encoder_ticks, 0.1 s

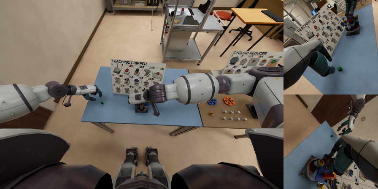R joints 72 44 -103 134 28 -49 13, 390 33 134, 34 -2 -94, 5 100 0, 0, tips 24 42 134, 28 70 136, 9 54 83. L joints 32 84 -59 119 86 -24 -28, 443 345 105, 5 -6 -100, -62 78 -8, 13, tips 22 -34 153, 23 -82 155, 8 -54 93. Torso joints 565. Base. Head 0 60. Camera 99 0 748, 50 0 -87, 0 -100 0
2872,2544,877,3571,2366,1493,2199,0,24,42,134,28,70,136,9,54,83,2408,3001,1376,3406,3029,1776,1733,13,22,-34,153,23,-82,155,8,-54,93,565,0,0,2048,2048,2733

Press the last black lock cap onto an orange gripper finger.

2876,2545,877,3563,2380,1504,2192,0,25,45,132,28,66,134,9,55,82,2408,3001,1376,3406,3029,1777,1733,14,22,-34,153,23,-82,155,8,-54,93,565,0,0,2048,2047,2733
